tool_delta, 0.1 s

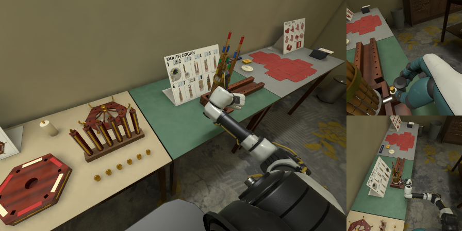R 321 485 581, 7 71 70, 100 0 -10, 13, tips 15 29 124, 24 58 125, 7 58 126, -10 43 56, -22 42 50. Base. Head -32 44. Camera 624, 2 73 69, 100 -2 0

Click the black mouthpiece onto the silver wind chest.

R500500500500500500487t500515496i499495499m499490495r500500500l500500500 B500500500
